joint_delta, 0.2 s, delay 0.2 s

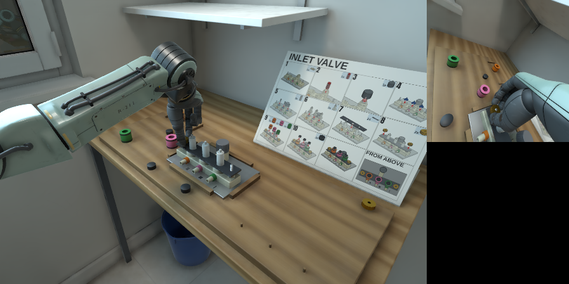R joints 53 5 98 26 -75 -43, 458 -331 89, 2 0 -100, 98 -18 2, 17, tips 19 38 149, 31 74 150, 8 74 150, -13 48 75. Torso joints 784. Base. Camera -176 -351 448, 85 -8 -52, -11 -99 -2

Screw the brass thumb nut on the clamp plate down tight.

R424451556290589850484t502513497i499494498m500494498r500501495 B500500500
